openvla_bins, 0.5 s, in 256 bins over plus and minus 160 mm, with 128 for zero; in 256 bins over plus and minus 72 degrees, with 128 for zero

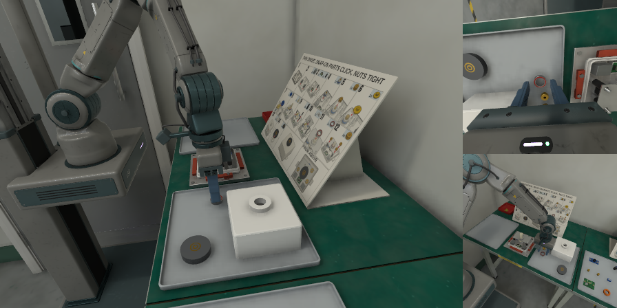R -38 83 578, 9 88 46, -12 -45 89, 43. Base. Camera 376, -9 -88 -47

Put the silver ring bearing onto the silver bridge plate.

130 136 133 128 128 128 99 128 128 128
